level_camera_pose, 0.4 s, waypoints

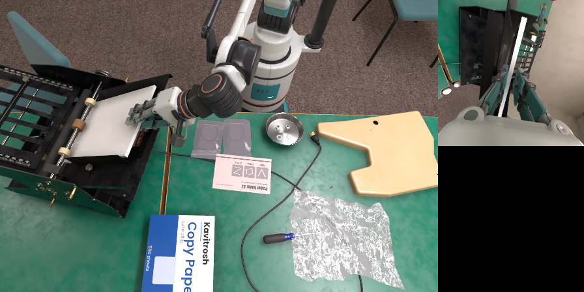R -194 653 413, -81 57 12, -55 -82 13, 18. Camera 1078, 1 89 46, 100 -1 0
R451663353419557512445418513018

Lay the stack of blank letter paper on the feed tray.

R461658351418556513445418512029
